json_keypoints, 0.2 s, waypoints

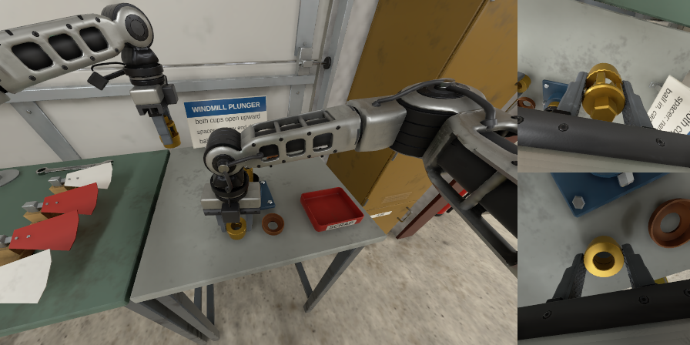R 357 41 33, 0 0 -100, 0 -100 0, 48. L 531 211 183, 0 -1 -100, 98 19 0, 43. Base. Head -2 40. Camera 125 -3 395, 76 -3 -65, -4 -100 0
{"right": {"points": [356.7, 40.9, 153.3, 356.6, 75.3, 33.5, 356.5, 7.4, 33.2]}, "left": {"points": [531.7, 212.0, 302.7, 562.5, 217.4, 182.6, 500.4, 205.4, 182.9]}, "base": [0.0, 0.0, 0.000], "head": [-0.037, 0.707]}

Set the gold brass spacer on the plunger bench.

{"right": {"points": [356.5, 40.9, 149.1, 356.6, 72.4, 29.2, 356.6, 10.1, 29.0]}, "left": {"points": [531.2, 212.0, 304.1, 557.6, 216.5, 184.1, 504.3, 206.2, 184.2]}, "base": [0.1, 0.0, 0.000]}
